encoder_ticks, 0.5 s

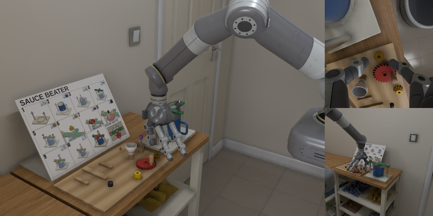R joints -47 53 -41 95 29 57 171, 619 177 69, 0 0 -100, -95 32 0, 44, tips 0 -35 176, 30 124 157, 0 33 178, -30 124 157. Torso joints 848. Camera -42 1059 669, 54 -75 -38, -80 -60 3
1516,2655,1581,3126,2374,2702,3990,44,0,-35,176,30,124,157,0,33,178,-30,124,157,848

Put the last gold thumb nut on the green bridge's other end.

1502,2682,1564,3126,2413,2701,3973,44,0,-35,176,30,125,157,0,33,178,-30,124,157,847
